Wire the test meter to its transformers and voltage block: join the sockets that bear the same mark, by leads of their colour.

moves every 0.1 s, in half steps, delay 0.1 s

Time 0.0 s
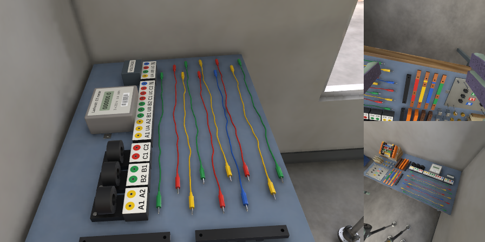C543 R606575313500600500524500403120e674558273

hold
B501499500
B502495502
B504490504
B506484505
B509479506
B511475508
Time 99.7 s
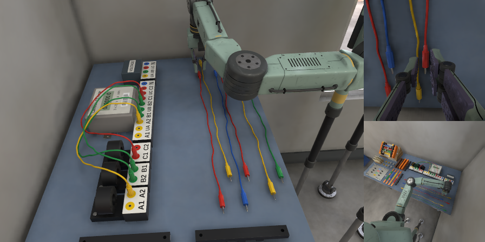C543 R509641480500600506400501495018e533595391

R497542499
R497542499
R498528501
R500516500
R500508500500500500482
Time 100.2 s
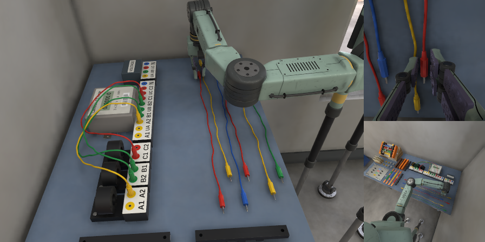C543 R509649480500600507400500495018e533600390

hold
hold
hold
hold
hold
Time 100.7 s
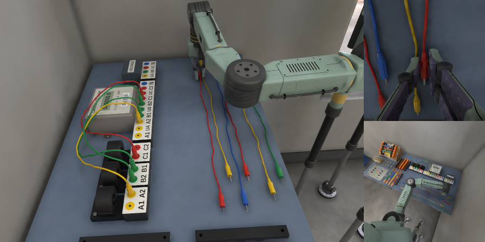C543 R509649480500600507400500495012e533600390

hold
hold
hold
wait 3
R497502499
R497484499
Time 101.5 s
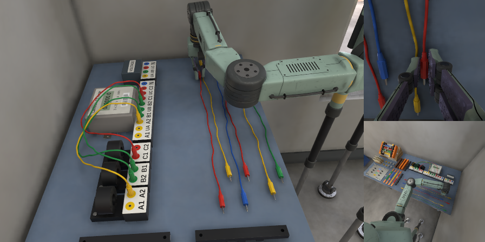C543 R509649480500600507400500495012e533600390

R497464499499502504500e499472503
R499446503488512516500e500446515
R499438503478522530500e501432529
R499436504473528536500e503428537
R495434504472530536500e508426537
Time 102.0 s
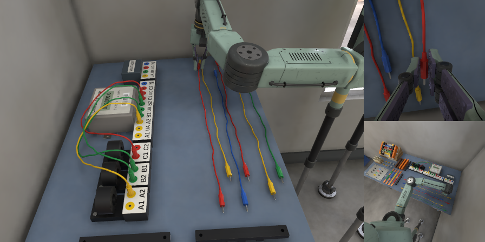C543 R508637481485599498401485507012e533591393

R487440504472530536500e510434539
R475444506471530534500e511440536
R463456508471530534500e512450538
R450470507470530532500e512460532
R444484507468530533500
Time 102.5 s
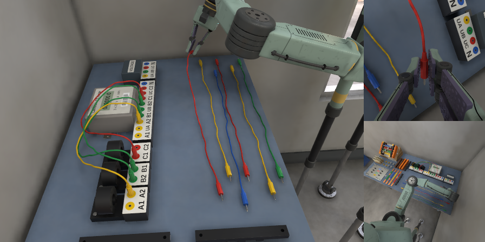C543 R502623482451585481417462540012e536573402

R444490507468532533500
R444494507468532531500
R444496507468532531500
R442496510466532532500
R446496508465530530500
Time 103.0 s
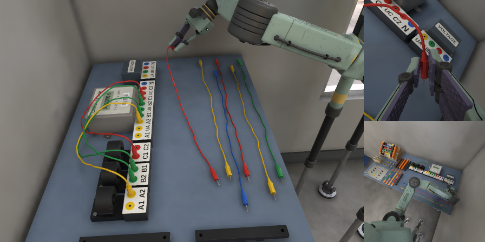C543 R485620484421557477449460576012e538567410

R446496508465528530500e496510508
R448500508465528530500e489528499
R448504508465528530500e489530497
R448504508465526530500e493520498
R447504506463526530500e492524494
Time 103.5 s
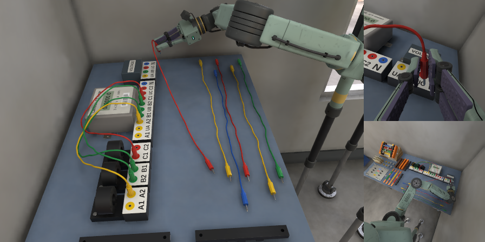C543 R472620486406530484477477595012e537571411

R449512505463526528500e491526492
R454528502471520522500
R463540501481512514500
R477544501492506507500
R489540499
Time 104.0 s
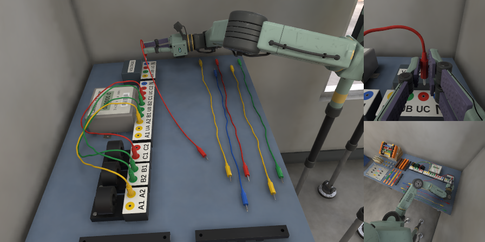C543 R460626487400507496496500600012e535577411

R497524499
hold
R500502500
hold
hold
hold
